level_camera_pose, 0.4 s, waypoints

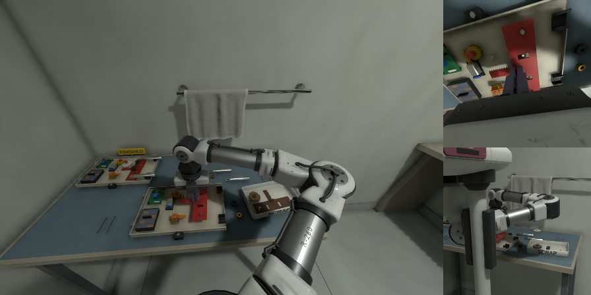R -99 470 355, 1 100 0, 100 -1 8, 3. Base. Camera 519, 0 56 83, 100 0 0
R475618339501600500600499508003 B500500500

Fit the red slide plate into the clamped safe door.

R475622339501600500600499507001
